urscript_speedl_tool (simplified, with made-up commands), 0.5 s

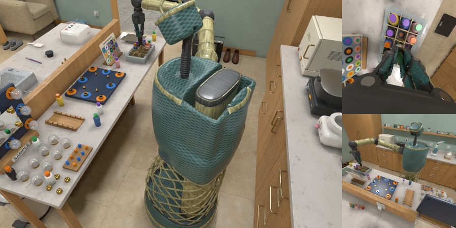R -217 828 1701, 0 100 0, 96 0 -28, 17. Base. Camera 1015, 2 70 71, 100 -2 0

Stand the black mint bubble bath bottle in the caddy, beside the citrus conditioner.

speedl(in_tool([-0.002, -0.002, 0.056, 0.00, 0.00, 0.00]), a=5)
rq_move(228)
set_base([0.000, 0.000, 0.000])
